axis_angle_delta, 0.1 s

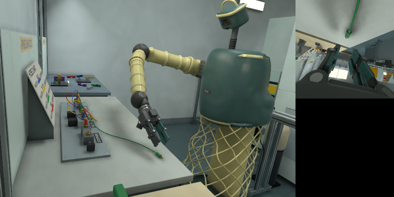R 707 326 78, -13 84 -52, -99 -15 0, 36. Camera 1125 1015 448, -43 -87 -24, -90 42 10

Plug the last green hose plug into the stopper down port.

position: 0.2 0.0 -1.1
